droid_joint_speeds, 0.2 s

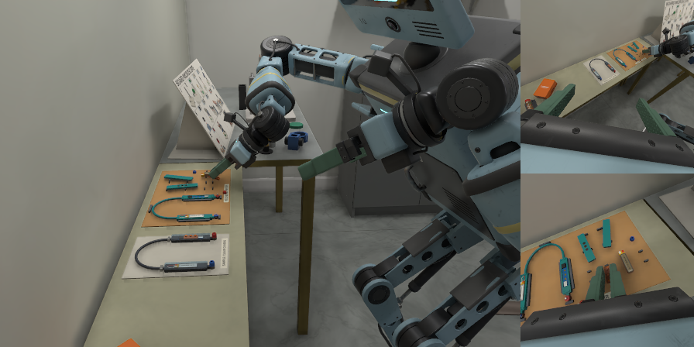R joints 142 50 -124 128 36 -79 -67, 558 -276 33, 69 -25 -67, -36 -93 -2, 11. L joints 80 60 0 128 -80 85 -5, 463 265 269, 50 -64 -59, -83 -55 -10, 110. Torso joints 251. Base. Camera 704 786 504, -23 -88 -41, -97 25 -1

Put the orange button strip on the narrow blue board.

[0.20, -0.20, 0.25, -0.33, 0.78, 0.29, -0.54, 0.93, 0.00, 0.00, 0.00, -0.01, 0.00, 0.00, -0.01, 0.00, 0.000, 0.000, 0.000, 0.00]
